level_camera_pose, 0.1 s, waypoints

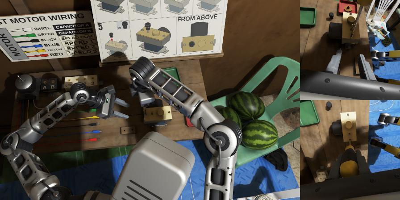R -18 851 388, 1 100 1, 25 1 -97, 29. L -97 972 393, 73 68 -5, -8 0 -100, 40. Base. Camera 1860, 0 91 41, 100 0 0
R495713347501600501525501403029 L476743348573568495492500400040 B500500500

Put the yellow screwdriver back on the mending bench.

R495713347501600501525501403019
